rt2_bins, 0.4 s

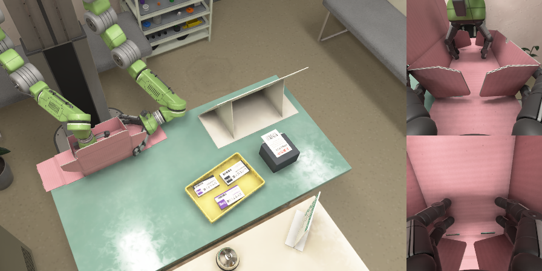R 472 -38 868, 0 0 -100, 100 -1 0, 71, tips 18 -45 146, 18 42 146, -18 47 146, -18 -45 147. L 454 106 891, 2 -98 -22, -100 -1 -5, 126, tips 18 93 133, 18 -102 129, -18 -90 137, -18 88 138. Base. Camera 1343 -22 2266, -46 26 -85, 46 89 3

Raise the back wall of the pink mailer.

0 128 128 128 128 128 128 85 128 128 128 128 130 128 128 127 128 128 127 128 130 128 131 127 136 131 0 128 125 130 128 132 130 128 132 130 128 124 129 128 128 128
